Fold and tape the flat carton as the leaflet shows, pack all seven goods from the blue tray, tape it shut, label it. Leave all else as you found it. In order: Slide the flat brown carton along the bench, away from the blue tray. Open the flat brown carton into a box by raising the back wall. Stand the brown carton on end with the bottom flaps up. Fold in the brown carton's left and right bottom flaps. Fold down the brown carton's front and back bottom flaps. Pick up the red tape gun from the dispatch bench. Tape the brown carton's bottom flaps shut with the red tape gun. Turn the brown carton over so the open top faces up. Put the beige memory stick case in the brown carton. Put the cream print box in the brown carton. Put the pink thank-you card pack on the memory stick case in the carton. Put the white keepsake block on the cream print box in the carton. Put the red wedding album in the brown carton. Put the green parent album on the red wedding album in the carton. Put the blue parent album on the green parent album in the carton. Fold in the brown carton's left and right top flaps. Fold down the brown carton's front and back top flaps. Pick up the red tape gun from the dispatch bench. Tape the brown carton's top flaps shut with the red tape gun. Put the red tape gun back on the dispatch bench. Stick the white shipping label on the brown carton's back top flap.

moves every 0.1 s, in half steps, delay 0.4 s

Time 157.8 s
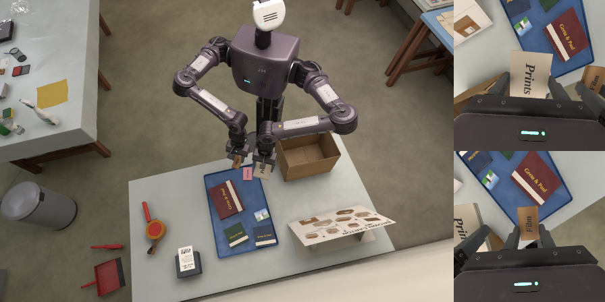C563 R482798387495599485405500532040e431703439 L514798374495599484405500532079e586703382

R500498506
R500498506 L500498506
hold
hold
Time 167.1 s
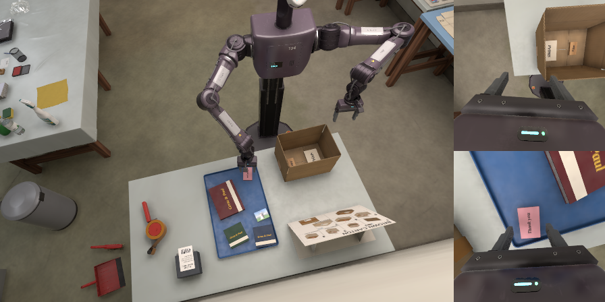C563 R493858395499599484400499505069e452737440 L622790434500599484400500495088e674715496

hold
R501498502500500500497
hold
hold
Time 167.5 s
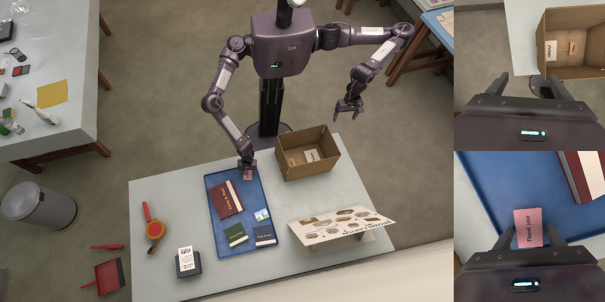C563 R493867395499599484400499505069e455744441 L622790434500599484400500495088e674715496

hold
R498498501499500498497
hold
R499500503500500500497
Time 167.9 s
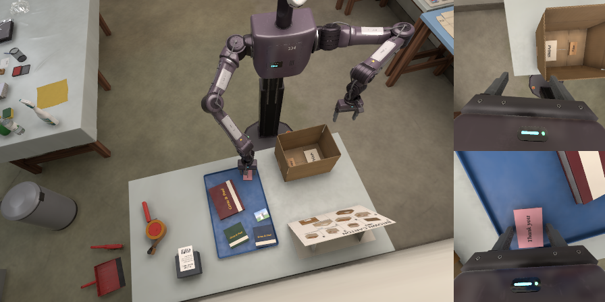C563 R493867395499599484400499505068e455744441 L622790434500599484400500495088e674715496

hold
R499498503500500500497
hold
R499498503500500500497
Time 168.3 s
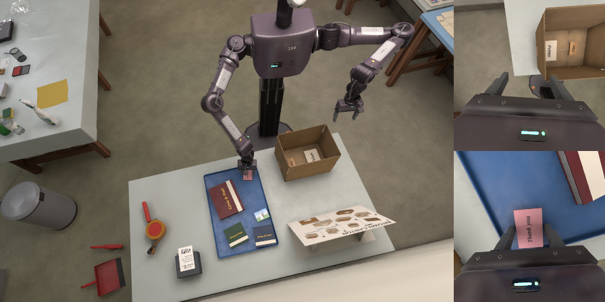C563 R493867394499599484400500505060e455744441 L622790434500599484400500495088e674715496

hold
R498500501500500500497
hold
hold
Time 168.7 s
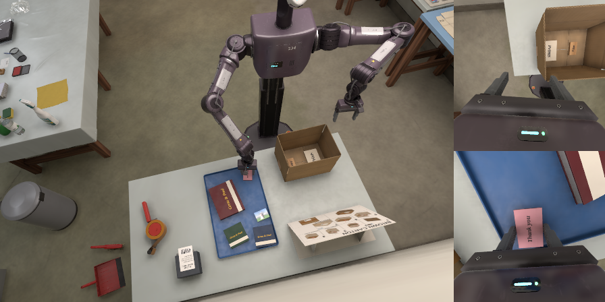C563 R493867395499599484400500505055e455744441 L622790434500599484400500495088e674715496

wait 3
R499476503
R499450503
R498420501
R499398503
R499386503
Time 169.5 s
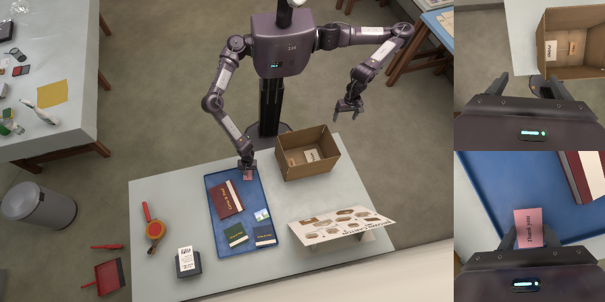C563 R493867395499599484400500504055e455744441 L622790434500599484400500495088e674715496

R499382503
R499380503e477436508
R499380503
R498380501
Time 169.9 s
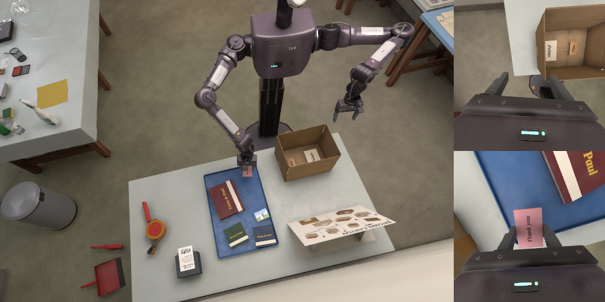C563 R493848394499599484400500504055e448735442 L622790434500599484400500495088e674715496

R501382502
R513394506
R530410509500496500500
R564444514500492500500
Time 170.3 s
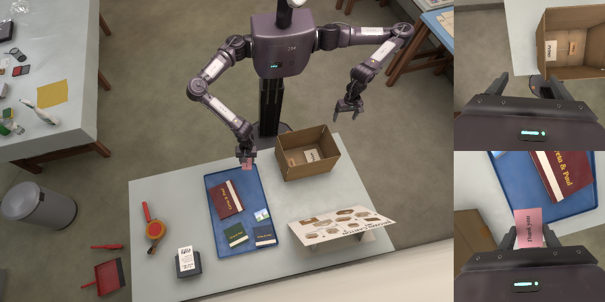C563 R493822395499599484400500504055e441721445 L622790434500599484400500495088e674716496

R591474520502490499500e560482458
R610492524503490501500e576486451 L500500500
R616496524500488500500e589478453
R617500526500488500500e591482458 L499500503
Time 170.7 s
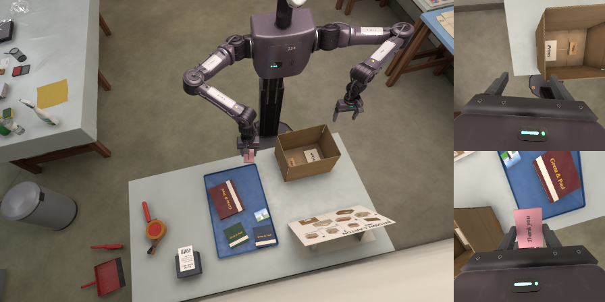C563 R498800396500599483400500502055e439712447 L622790434501599484400500495088e674715496

R615498526500488500500e593494464
R615498528499488498500e602492471
R615498526499488498500e605482481
R614498524500488500500e608488488 L496498501
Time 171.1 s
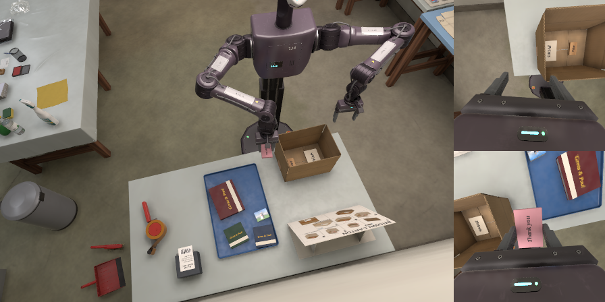C563 R523798400500599484400500494055e454707438 L622790434500599484400500495088e673715496

R607498523500488500500e597500494
R565498516499492498500
hold
hold
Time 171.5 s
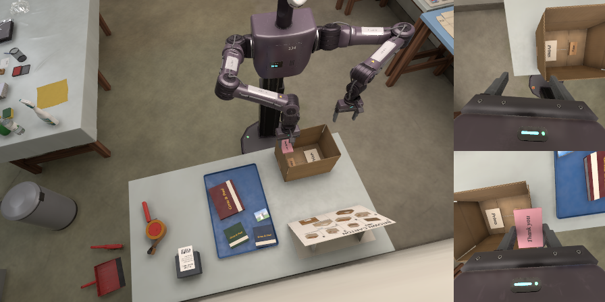C563 R549798406502599485401500485055e477704431 L622790434500599484400500495088e674715496

hold
hold
hold
R503498503
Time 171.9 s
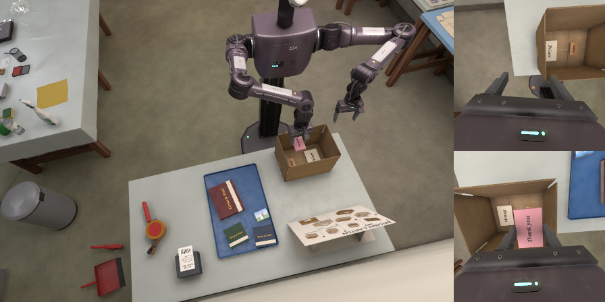C563 R561798408503599485402500480055e490704431 L622791434500599484400500495088e673715495

L501500504
hold
hold
hold
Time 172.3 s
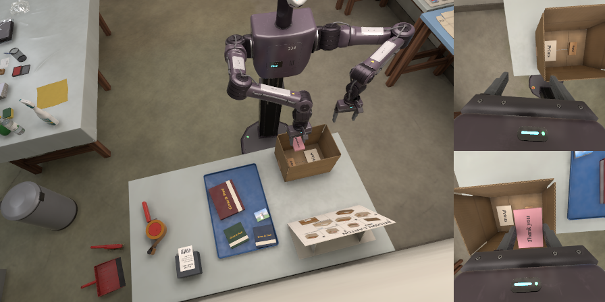C563 R561798408503599485402500480055e490704431 L622791434500599484400500495088e673715495

hold
R496524501
R494550502
R494572500
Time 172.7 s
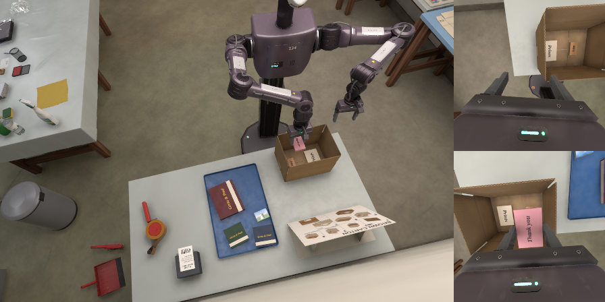C563 R561798408503599485402500480055e490704431 L622791434500599484400500495088e673715496

R494586500 L498498501
R494596502
R497600503
R499604503
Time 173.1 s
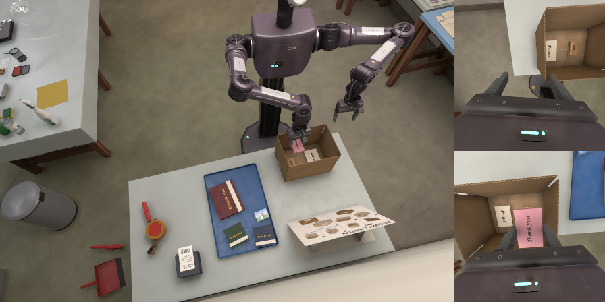C563 R560806408503599485402500480055e491708430 L622791434500599484400500495088e673715496

R499604503e530562507
R499604503e535562511
R499600503e527574516
R497590503e517578519
